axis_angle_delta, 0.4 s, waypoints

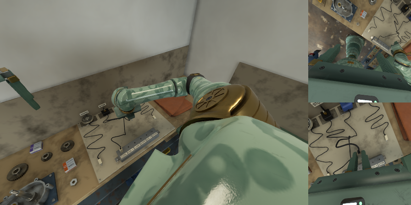R 403 -348 170, 30 -29 -91, -53 -84 9, 13. L 409 -24 462, 0 0 -100, 0 -100 0, 110. Base. Camera 73 -70 649, 39 -61 -69, -84 -54 0

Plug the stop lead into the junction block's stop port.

right position: -7.3 -4.6 -1.8; rotation: -0.53 -0.82 -0.23 25.5; gripper: 0.0
left position: 0.0 0.0 0.0; rotation: 0.27 -0.96 -0.03 0.1
base: 0.0 0.0 0.0
